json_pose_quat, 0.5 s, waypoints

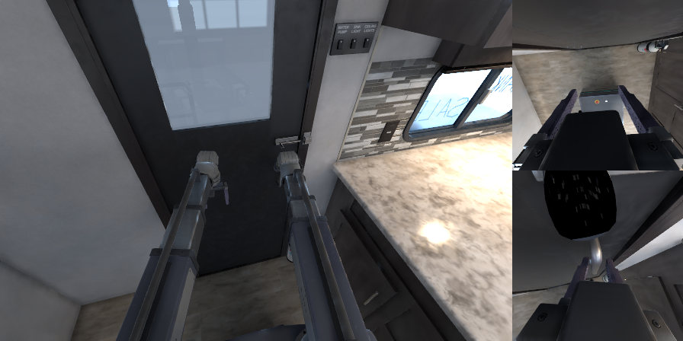R 713 -313 959, 61 -19 -77, -30 -95 0, 32. L 637 4 904, 0 0 -100, 0 -100 0, 80. Camera 41 -21 1610, 72 -18 -67, -24 -97 0
{"right": {"position": [0.713, -0.313, 0.959], "rotation": [0.052, 0.929, -0.141, 0.338], "gripper": 0.032}, "left": {"position": [0.637, 0.004, 0.904], "rotation": [0.001, -1.000, 0.000, 0.000], "gripper": 0.080}}

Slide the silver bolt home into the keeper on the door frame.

{"right": {"position": [0.710, -0.312, 0.959], "gripper": 0.038}, "left": {"position": [0.637, 0.003, 0.904]}}
